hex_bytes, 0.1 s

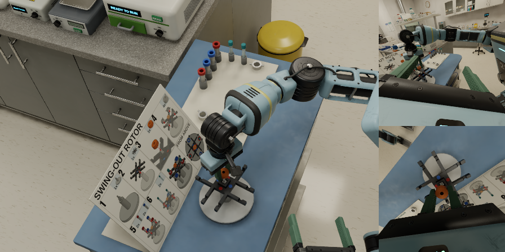R -39 1224 715, 0 100 0, -78 0 -62, 29. L 172 1070 482, -10 7 99, 92 37 7, 110. Base. Camera 2296, -9 81 58, 99 11 0

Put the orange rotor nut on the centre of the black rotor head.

7FB7FF81F800800800D3E800800800800800800000800800800
